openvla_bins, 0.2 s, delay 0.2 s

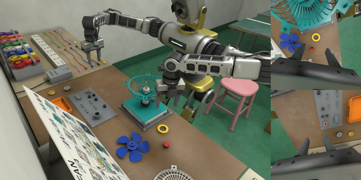R -226 -162 1046, -2 79 61, -79 37 -50, 45. L 135 62 818, -2 79 62, 99 -6 11, 67. Base. Camera 718, 2 -79 -62

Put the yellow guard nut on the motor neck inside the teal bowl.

128 128 128 128 128 128 105 127 156 149 128 128 128 156 128 128 128
